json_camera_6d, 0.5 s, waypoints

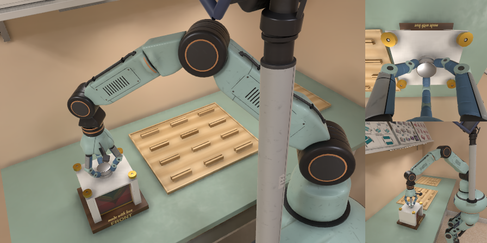R -243 142 974, 3 78 62, -100 1 4, 39, tips 0 -26 147, 24 13 147, -25 15 146. Base. Camera 876, -4 -78 -62
{"arm": {"position": [-0.243, 0.142, 0.974], "rotation": [-0.022, 0.623, -0.782, -0.999, 0.011, 0.037], "gripper": 0.039, "thumb": [0.000, -0.026, 0.147], "index": [0.024, 0.013, 0.147], "middle": [-0.025, 0.015, 0.146]}, "base": [0.000, 0.000, 0.000]}

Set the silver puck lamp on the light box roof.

{"arm": {"position": [-0.218, 0.104, 0.936], "rotation": [-0.022, 0.623, -0.782, -0.999, 0.011, 0.037], "gripper": 0.072, "thumb": [0.000, -0.044, 0.146], "index": [0.039, 0.022, 0.146], "middle": [-0.038, 0.022, 0.146]}, "base": [0.000, 0.000, 0.000]}
